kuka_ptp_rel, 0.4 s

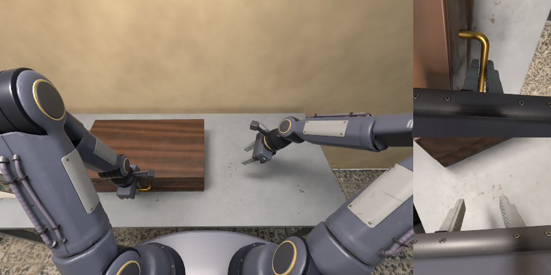R joints 29 31 27 114 -8 30 -74, 447 -156 183, 16 47 -87, 95 -31 0, 53. L joints -11 33 -31 131 -11 9 -94, 340 272 99, 9 0 -100, -100 -1 -9, 10. Torso joints 594. Base. Head 0 52. Camera 48 -1 801, 62 0 -78, 0 -100 0

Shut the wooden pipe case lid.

L: PTP_REL {A1 0.54, A2 0.67, A3 0.37, A4 -0.13, A5 0.10, A6 -0.57, A7 0.06}
L: GRIP(25.2)
